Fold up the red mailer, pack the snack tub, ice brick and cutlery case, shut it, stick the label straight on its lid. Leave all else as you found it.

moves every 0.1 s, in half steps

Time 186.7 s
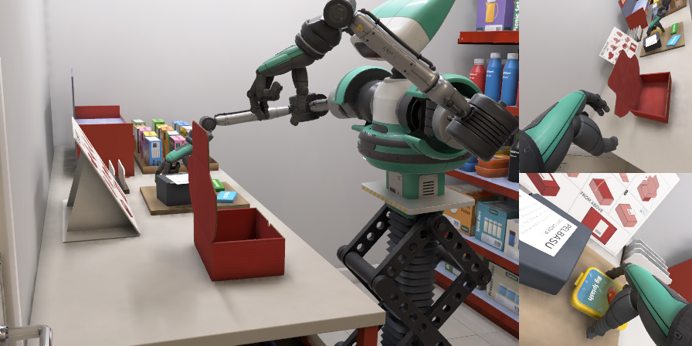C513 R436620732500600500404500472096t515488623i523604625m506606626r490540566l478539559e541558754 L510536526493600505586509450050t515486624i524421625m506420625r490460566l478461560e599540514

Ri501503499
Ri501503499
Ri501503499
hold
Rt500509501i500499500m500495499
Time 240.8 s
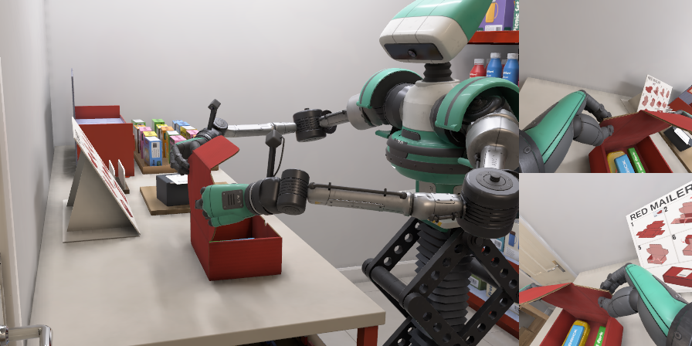C513 R458583619523539411403499474000t515540624i524553624m506553625r490543556l478542551e542567714 L479581539475539589597502526000t515463624i524450625m507450625r490457556l478458551e598570496

Le498546521
Le496546524
Le494548530
Le492546531
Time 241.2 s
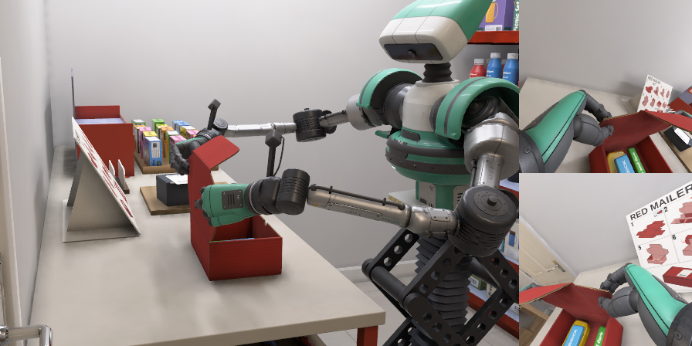C513 R458583619523539411403499474000t515540624i524553624m506553625r490543556l478542551e542567714 L479581539476539589597501526000t515463624i524450625m507450625r490457556l478458551e597580501

Re502512496
Re504528491
Re508538486
Re507540483
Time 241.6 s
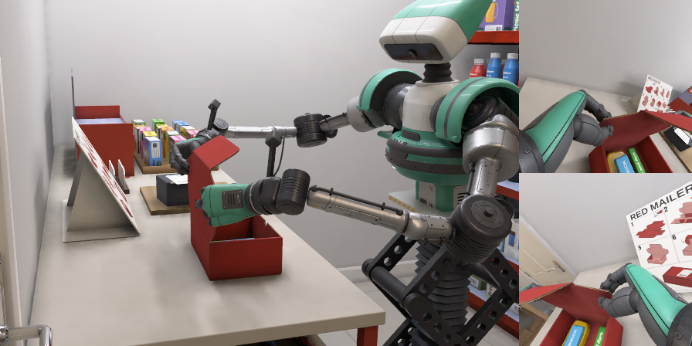C513 R458583619523539411403499474000t515540623i524553624m506553625r490543556l478542551e543572712 L479581539476539589597501526000t515463624i524450625m507450625r490457556l478458551e597583503

Re508542480
Re508544475
R506500502500506500500e515540485 L504500502500494500500e510508502
R513502505500524500500e532522517 L512500503500476500500e536508491
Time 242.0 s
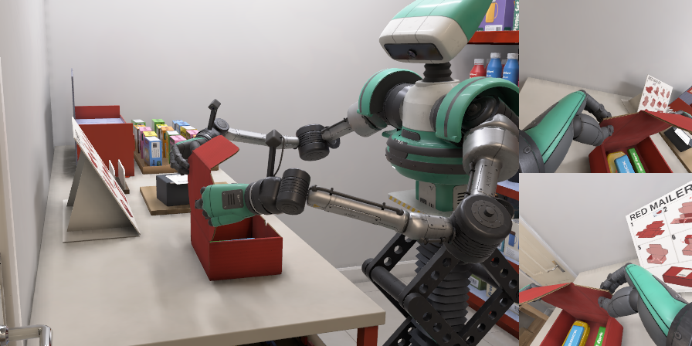C513 R459583619522539411403499475000t515540623i524553624m506553625r490543556l478542551e545581708 L479582539474539588596501527000t515463624i524450625m507450625r490457556l478458551e597583503

R524502505500538500500e542500545 L521500507500462500500
R531502504500542500500e542488552 L527500513500458500500
R532502502500540500500e536494539 L527500518502460501500
R530502495498540499500 L524500521502460501500e534522506
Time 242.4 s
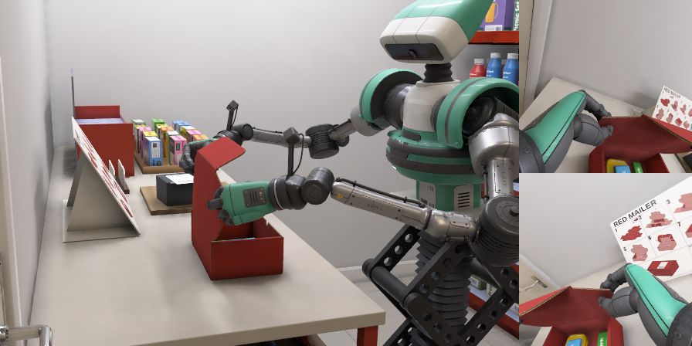C513 R463583620496539408400498503000t515540623i523553624m506554626r490543556l478542551e553580717 L483582540451539578585502553000t514463624i524451625m507449626r490457556l478458551e608583499

R531502489498542499500t502513495m499489494r500501500 L520500525502458501500i498507497m499510494e521552533
R534502486498544499500 L519498527502456501500e509574558
R536502480498548499500 L518498535502452501500e493588579
R537502474498554499500 L516500541502446501500e478590597
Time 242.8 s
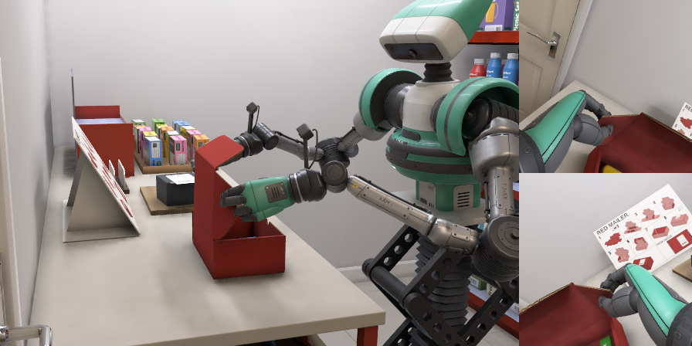C513 R468583619468539414406498535000t515541623i524554625m506553625r490543556l478542551e561593711 L486582544429539559564502577000t515462624i525450626m508449625r490457556l478458551e611595508

R534502469496556498500 L512500544504442502500e465580607
R532502465496556498500 L508498544504444502500e453562608
R527502461498550499500 L503498545502448501500i497510496e447544602
R523502460500546500500 L501500546501454498500e444528594
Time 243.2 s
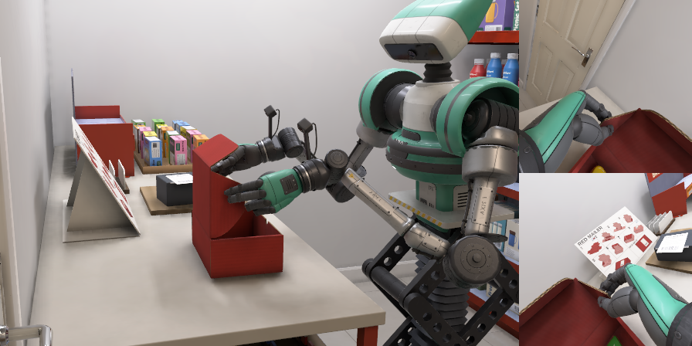C513 R473583614437538433427499568000t516540624i524554625m506553625r490543556l478542551e565608689 L488582550411537527530501595000t516463624i525449626m508450625r490457556l478458551e604608529

R518502466500530500500t500514495i498493497m499492496 L499500534501468498500e457514567
R511502479500512500500 L496500520
hold
hold
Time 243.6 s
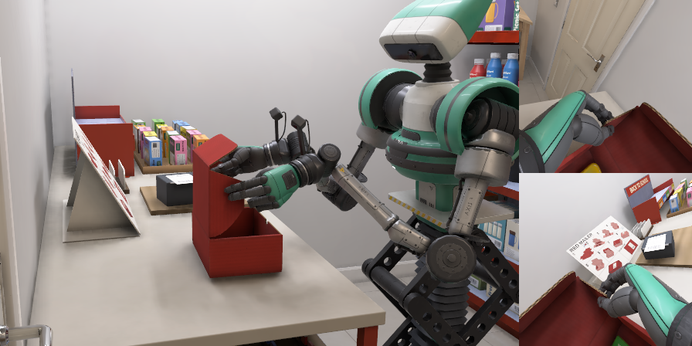C513 R474582612427537443438499579000t516539624i523555625m505553625r490543556l478542551e564611680 L488581554408537514515501599000t516464624i526449626m508450625r490457556l478458551e599610537

Rt500513495 Lt501484494i496509497m497508496
Rt500506498i500497499m500496498 Lt500493498i498504499m499504499
Rt500499500i500501500m500501500 Lt500501500i501500500m501500500
Ri500501500 Lt500501500i501499500m501499500
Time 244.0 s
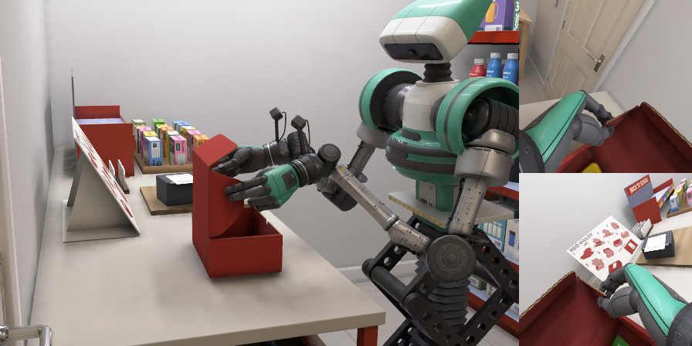C513 R474582612427537443438499579001t516539624i523556625m505553625r490543556l478542551e564611680 L488581554408537514515501599000t516465625i525449626m508450625r490457556l478458551e599610537

Rt500498500i500501500m500502500 Lt500501500i501496501m500498500
R501502492t500498500i500501500m500502500 Lt500501500i500497500m500497500
Rt500496500i500503500m500504500 Lt500503499i500495499m501496499
Rt499490500i500510500m500512500r500498503l501498503 Lt499509500i501486498m500488500r500500503l501502502
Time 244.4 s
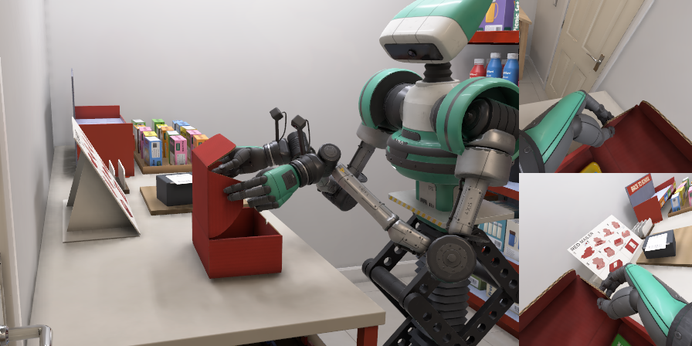C513 R474582611427537442437499578007t516536624i524560625m505557625r490543556l478542551e564611680 L488581554408537514516501599006t516467624i526446627m509447625r490457556l478458551e599610538

Rt499485500i500517499m500519499r500499503l501497504 L499500502500500500500t499513500i499480497m500483500r500501504l501503503
Rt499484500i500521498m501523498r500498507l500499503 Lt499516500i497474495m500481500r500502507l500502505
Ri499518498m501518498r500500504l500499502 Li497482498m498483500r500501504
Ri499507500m501511499r500500504l500500502 Lt500505500i499495501m497488499r500499503l500500502
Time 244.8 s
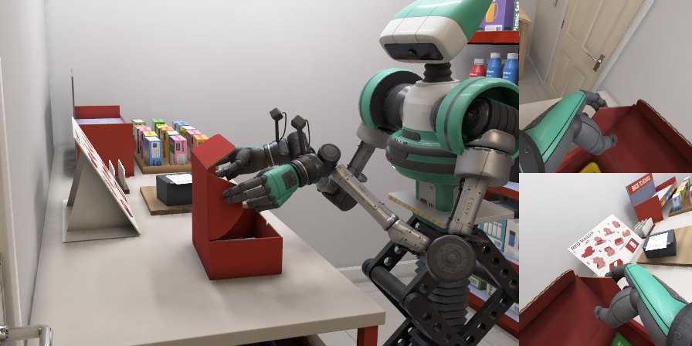C513 R474583611428538442437499578048t515519624i523582624m506583623r490541562l478540555e564611680 L488581554408537514516501599047t515483624i524419622m508424625r490459562l478461556e598610538

Ri500496501r500500502 Lt500501500i500504503m497493499r500500502l501500502
Ri501492502m500496502r500500502l500500502 Lt500499500m497497500r500500502
Ri501493501m500492502 Li500504501m499502501l501500502
Ri500494500m500492501r500499501l500500502 Lm501505501r500501501l500500502
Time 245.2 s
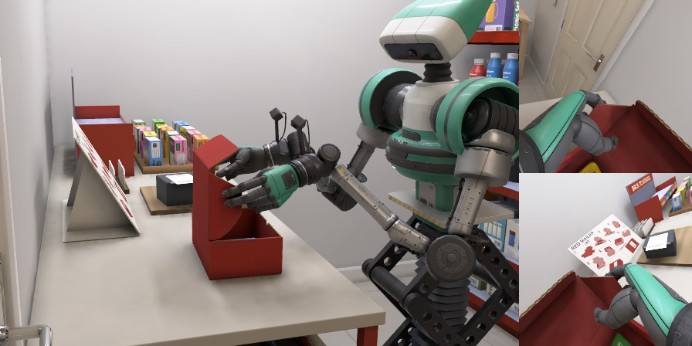C513 R474583611428538442437499578049t515517624i524579626m506582625r490541565l478540557e564611680 L488581554408537514516501599050t515484624i524421625m505417625r490459565l479461558e598610538

Ri500495500m500495500r500499501 Li500504500m502506500r500501501
Rr500499501 Lm501504500r500501501
Rl501500501
Lm500502500
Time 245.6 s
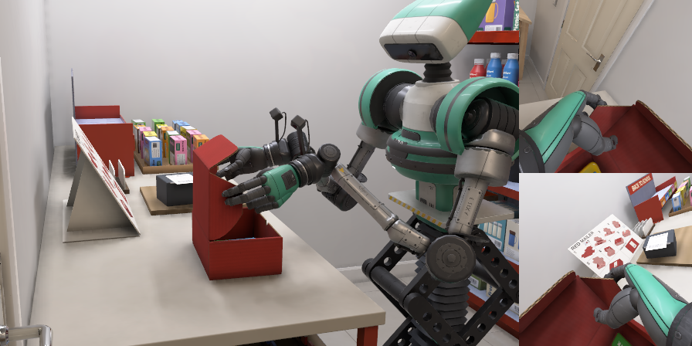C513 R474583611428538442437499578045t515517624i524576626m506578625r490540566l478540559e564611680 L488582554408537514516501599046t515484624i524424625m506422625r490460566l478461560e598610538

hold
R498500506500494500500l500499501 L500500494500506500500m500502500
R494500515500486500500 L502500484500512500500
R495500522500480500500 L507500477500520500500
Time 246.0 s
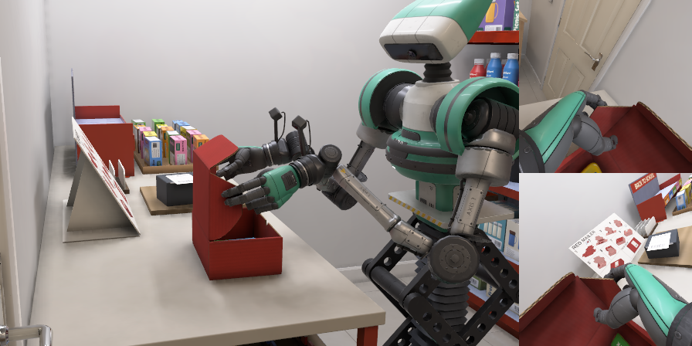C513 R474583612431538439434499575044t515517624i524575626m506577625r490540566l479539560e564610683 L488582553409537518520501598044t515484624i524424625m506424625r490460566l478461560e600610535

R496498526500478500500 L511502474500522500500i500499500
R498498536500474500500i500501500 L516500467498526499500m500499500
R498500547502470501500i500502500 L523502460498530499500m500499500
R501500565502460501500 L536502443498540499500e586448397
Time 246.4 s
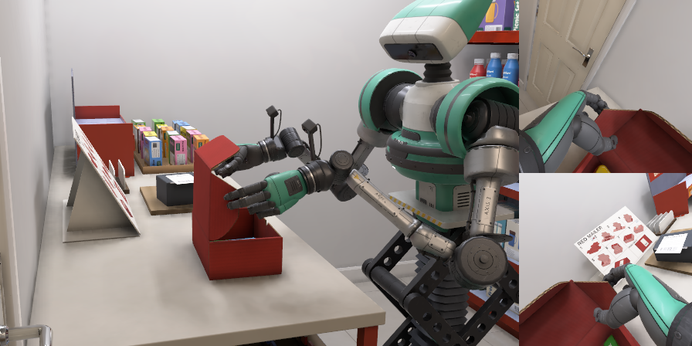C513 R474583619443538427421499561044t515517624i524576626m506577625r490540566l479539560e567606697 L491582547414538534537501593045t515483624i524424625m506423625r490460566l478461560e610607524

R506500580502448501500 L548502431500550500500e608410374
R486490561507446499500 L518492434496554494500
R448480531515450495500 L471482445489550489500
R414478514520456493500 L434480445485544485500
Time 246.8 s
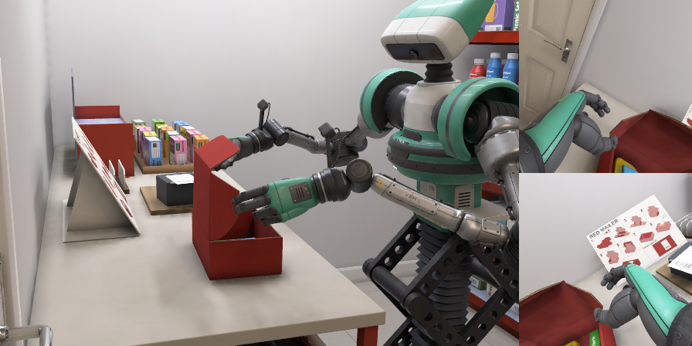C513 R472582630473543414404497529045t515517624i524577626m506577625r490540566l479539560e565583723 L495580536433543561568503573045t515483624i524424625m506423625r490460566l478461560e621586500

R403480514522460494500 L422484442483542482500
R425484487517454496500 L426484474488546487500
R460490445509448499500 L436488525493552495500
R498494419502454501500 L459496568498546499500
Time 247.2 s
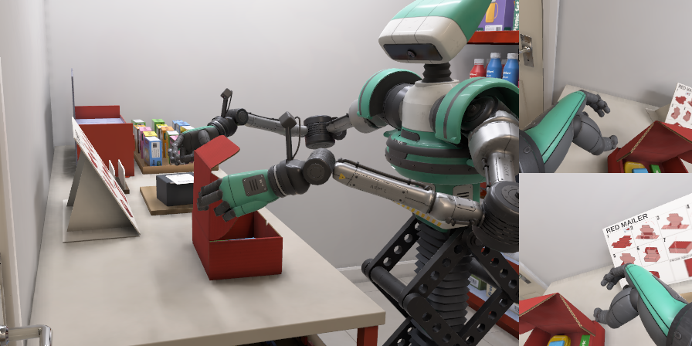C513 R457579627502553415400498497045t515517624i524577626m506577625r490540566l479539560e548574717 L481578531459553574588502547045t515483624i524424625m506423625r490460566l478461560e604575496

R527498423500470500500 L484500582500530500500
R535500435500478500500 L497500576500522500500
R531500441502478501500 L496496568499522502500
R518500456500484500500t501499501 L494500545498516499500
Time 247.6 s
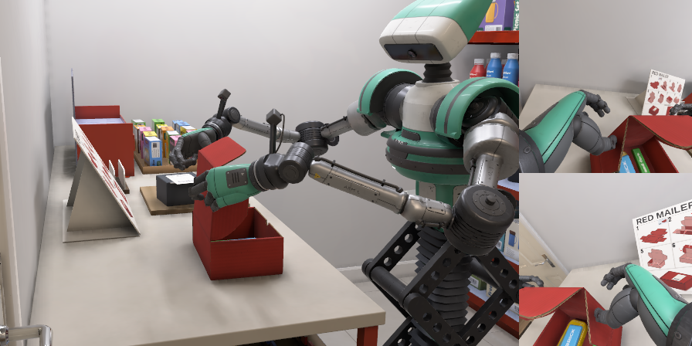C513 R463579613518553417403498477044t513518624i524577626m506577625r490540566l479539560e543577709 L479577546474553581596502529045t513483624i524424625m506423625r490460566l478461560e595578501

R507500477500492500500 L495502522
Rt503498501 L498502506500502500500t502500500
L501500503t502500500
L501500503
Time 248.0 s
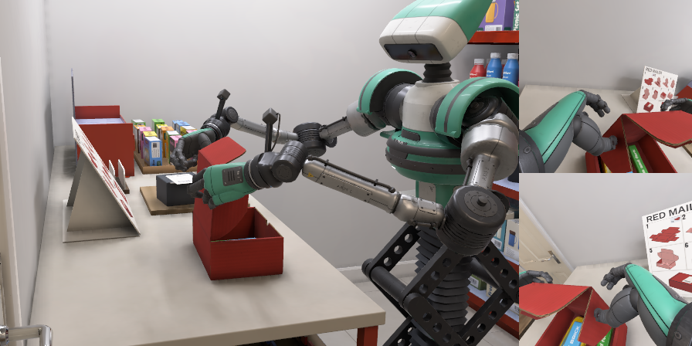C513 R464579610522553418404498473045t514517625i524577626m506577625r490540566l479539560e541578707 L479578549478553582597502525045t514484624i524424625m506423625r490460566l478461560e593579502

Lt503500501
Rt502501500i500498500 Lt503499501i500501500m500501500
R503500486500498500500t501506500i500494500m500496501 L495500513500502500500t502495500i500505500m500505500
R503500471500492500500 L489500528500508500500t501494500
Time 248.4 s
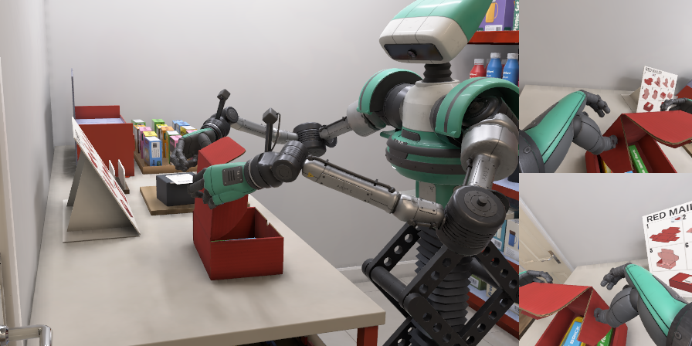C513 R464579609522553418404498473042t514519625i524574626m506576625r490540566l479539560e541578706 L479578550478553582597502525042t514482625i524425625m506425625r490460566l478461560e593579502

R503500467500492500500t501505500i500494500m500495500 L484500533500508500500i500505500m500505500
R501502472t501505500i500494500m500494500 L486502524t501495500i500505500m500505500
R499502480500498500500t502499500i500494500m500494500 L489502517500502500500t501499500i500505500m500505500
R501500483500498500500i500494500m500494500 L492502514500502500500t501502500i500505500m500505500
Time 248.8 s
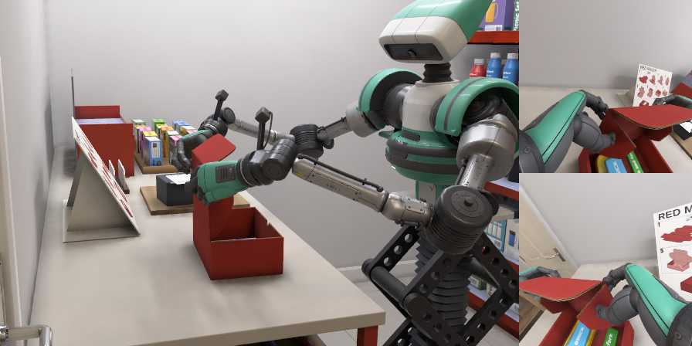C513 R464579605526553419405498469030t514524624i524567626m506570626r490540566l479539560e539579702 L476578554482553583598502520031t514477624i524431625m506431625r490460566l478461560e588579505

R498500484500496500500i500494500m500494500 L490500513500504500500i500505500m500505500
R496500483500496500500i500496500m500494500 L488500513500504500500i500505500m500505500
R494500482i500500499m500494500 L487500512t502500500i500505500m500505500
R495500485m500494500 L489500511i500505500m500505500
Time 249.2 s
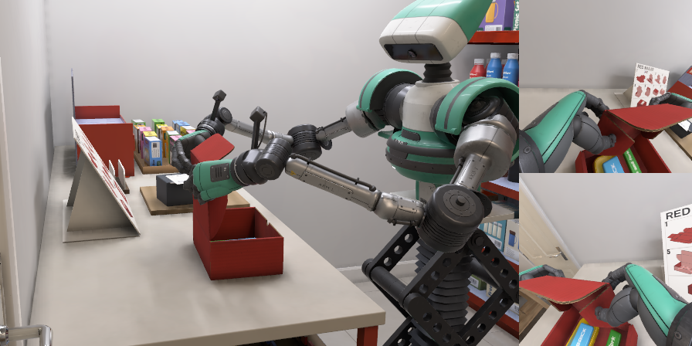C513 R464579601528553420406498466026t514520624i524562626m506561626r490540566l479539560e537579699 L474578557484553583598502517027t513480624i524438625m506438625r490460566l478461560e585579507

R497500490m500494500 L493500508i500505500m500505500
R498500495m500496500 L494500504i500502500m500505500
Rt502513498i499496499m500496497r500500499l500500499 Li500499500m500505500
Rt503527493i498490497m499491494r500500497l501500497 Li500499500m500505500
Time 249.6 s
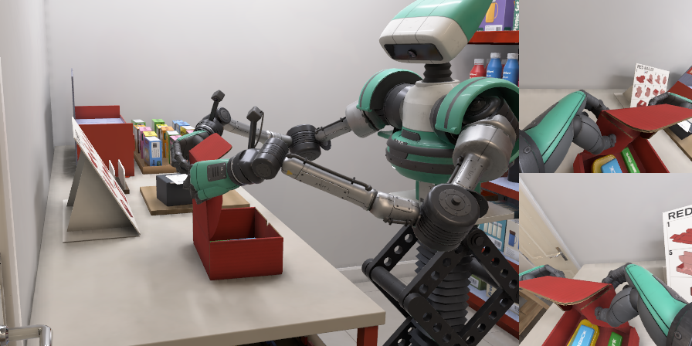C513 R463579600528553420406498466023t514522624i524562625m507557626r490540566l479539560e536579698 L473578558484553583598502517023t513480624i524441626m506444626r490460566l478461560e584579508

Rt505537487i497485495m499486492 Lt502496500i500502499m500501499
Rt503528489i498488495m499486492r500500497l501501497 Lt502482496i498509497m499507495r500500499l501500498
R507498503498500506500t502520492i498487495m499485493r500500497l501500497 L508500501498500506500t503469491i497514494m499513492r500500497l501500497
R517500505496500516500t500512496i499491498m498488496r500500497l501500498 L518500503496500516500t504464487i497516493m499516491
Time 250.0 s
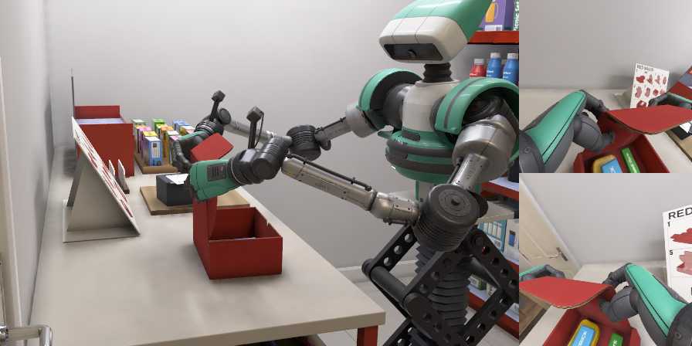C513 R463579600527553420406496466002t515536622i522555623m506553623r490540562l479539556e537579698 L473578558483553583598504517007t515469622i523447624m506448623r490460564l479461558e585579507

R529504510494500526500m499489496r500500497l500500498 L530502506494500526500t503475491i498514494r500500497l501500497
R538506513491500533500t501518493i499491496m500489494r500500497l500500498 L538504507493500534500i497515494m499514492r500500497
R541512515490500539500t501522491i499490495m499488493l500500498e547522543 L542510509490500539500t502477491m501515493l501500498
R541518515490500541500t501524490i498489495m499487492r499501498l500501498e552524541 L544516509490500541500t501475490i496516494m500515493r500500497l500500498
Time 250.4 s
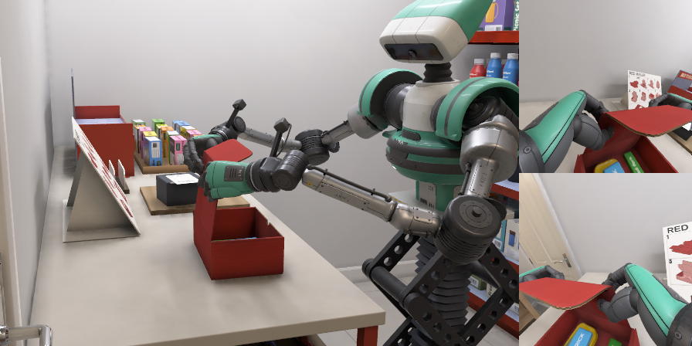C513 R470579601515553417410473467002t515535622i523554623m505551624r491540558l479539553e544584705 L480578560471553580595527517001t515466622i522449624m505451623r490460561l479461555e595584505

R540522514489500543500i498489495e554530533 L543522511487500542500t501474489i497516493m499515492l500500498
R539528511489500543500t501527488i498486494m500483491 L541526510487500542500
R536532513489500543500m500483492r500501499l500501499 L539530511489502543500m498515491r500499498l500499498
R532534511490500541500 L534532512490502541500
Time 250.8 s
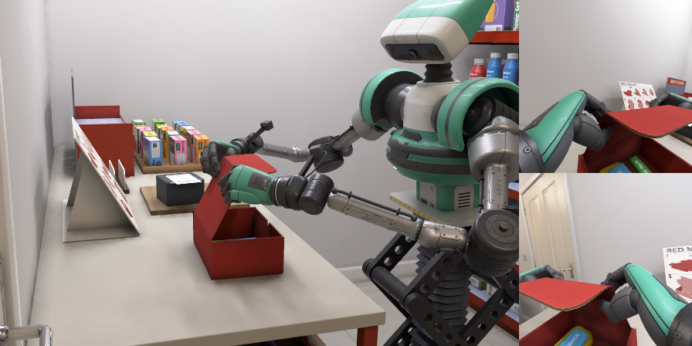C513 R479583604499548412422444470002t516535623i525552623m505550624r490541557l479541552e556591710 L488582562455548576582556513001t516467623i526450624m506452624r490460558l479461553e607591505

R525532508489500537500 L527532509489500537500t499472488i493514493m498514492l500499499
R519530506492500531500i495488495m499485491r500502499l500501499 L520528508492500531500r500499499l500499499
R515524506495500524500 L515522506495500524500
R509518504495500517500 L510516502495500517500
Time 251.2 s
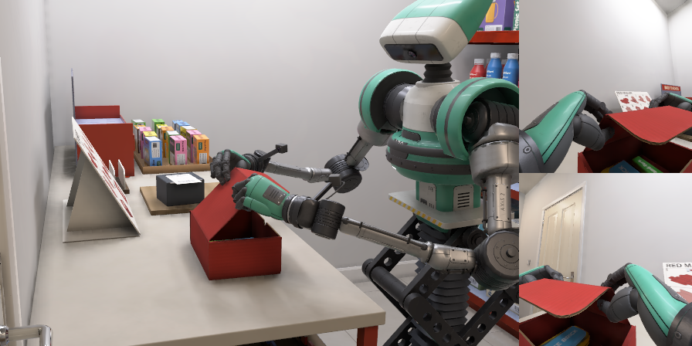C513 R483587605489542410437427474002t515534623i522552624m506551625r490543556l478542551e569604703 L493586563445541573567573509001t516468623i527452624m507452624r490459557l478459551e615604517

R503512503 L504510502i493512494m498513492r499499499l500499500
R499508502t501528488i499487494 L500506500498500504500
R497504501500500500500
hold
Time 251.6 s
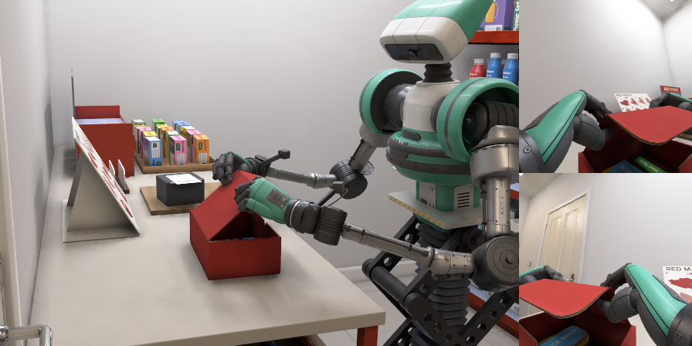C513 R484588605487539409440424475002t515534623i524551624m506550625r490543556l478542550e571607700 L494587563443540572564576508001t516468623i526451624m506452624r490458556l478458551e616606521

Rt500529487i496489494
Rt500526489i496490495m499486492
Rt500512496i498495498m499494497
Rt500499500i501500500m501500500
Rt500499500i501501500m501501500
Rt500499500i501501500m500501500 Lt498471487i494513493r500499500
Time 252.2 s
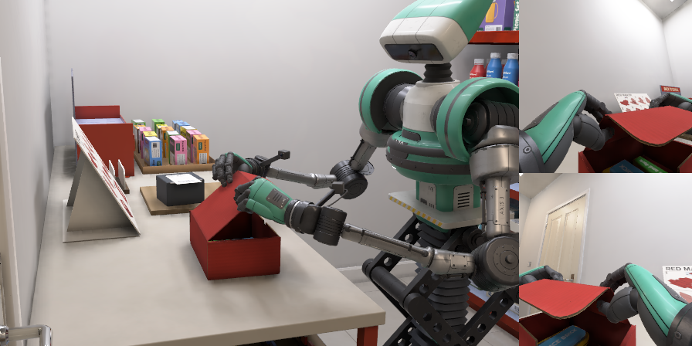C513 R484589606487539409440424475005t515532623i525553624m506552625r490543556l478542550e571607700 L493588563443540572564576508001t516468623i526451624m506452624r490458556l478458551e616606521

Rt500499500i501502500m500502500
Rt500498499i501503499m500503499
Rt499492500i501512500m500515499r500498504l500498504 Lt500472488i500515493
Rt499486500i499520500m500521499r500499504l500499503
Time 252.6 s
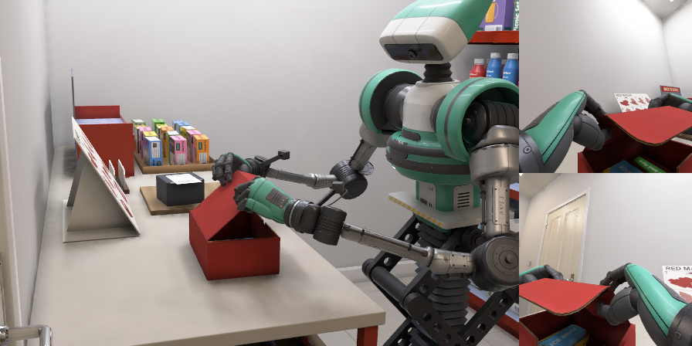C513 R484589606487540409440424475013t515528624i526556624m506556625r490543556l478542551e571607700 L493587564443540572564577508001t514467623i518451624m506452624r490457556l478458551e616606521

Rt500480500i498521501m500521500r500498507l501498505
Rt501482500i498513501m500512501l501499503 Lt498472488i496513494
Rt501487499r500500504
Rr500500502l500500502
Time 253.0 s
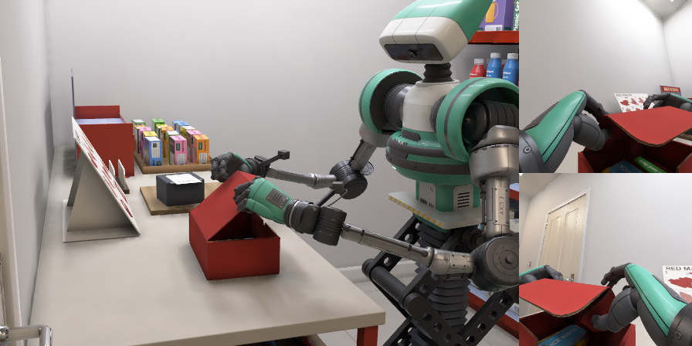C513 R484589606487540409440424475060t515504624i524579625m506579625r490540564l479539556e571607700 L493587563443540572564576508001t514467623i519451624m506452624r490457556l478458551e616606521

R500502500502498501500t501499500r500500502 Li500515492
R499502502t501502501l500500502
R500502506504496502500t501504501r500500501l500500502
R500504511506494502500t500506501 Lt498472488i497512494
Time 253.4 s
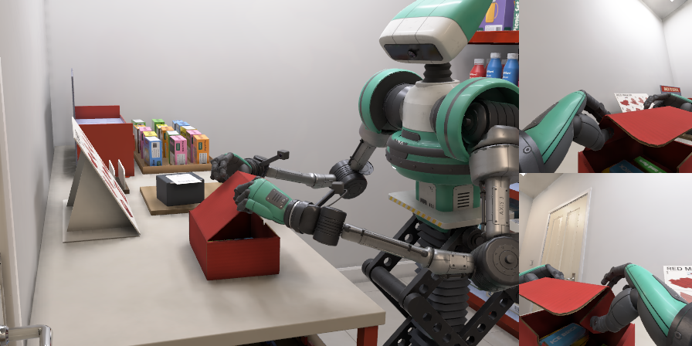C513 R484589606488541410441424473061t515503624i524579625m506579626r490540565l478539559e571606700 L493588563443540572564576508001t514468623i523452624m506452624r490457556l478458551e616606521

R499504513507494503500t500506500
R498502514508494501500t500506500
R494500519t500505500
R492500525t500505500
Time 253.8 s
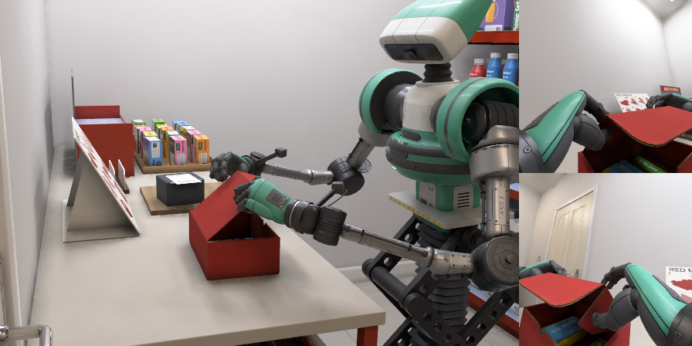C513 R484590610492545411443425467055t515510624i524579625m506579626r490540566l478539559e570605702 L493587563443540572564576508001t514467623i521451624m506452624r490457556l478458551e616606521

R489498532t500502500 Lt497472488i498513493
R485496541
R482488553503504499500t499500500
R480476563507508494500t499502500e501468546 Lt496472487i497512494
